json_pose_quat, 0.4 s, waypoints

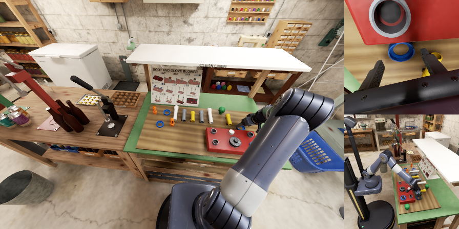R 568 -280 56, 33 8 -94, -25 97 0, 76. Base. Camera 21 161 703, 68 8 -73, 11 -99 0
{"arm": {"position": [0.568, -0.280, 0.056], "rotation": [0.174, -0.124, 0.977, 0.021], "gripper": 0.076}, "base": [0.000, 0.000, 0.000]}

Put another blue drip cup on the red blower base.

{"arm": {"position": [0.576, -0.279, 0.030]}, "base": [0.000, 0.000, 0.001]}
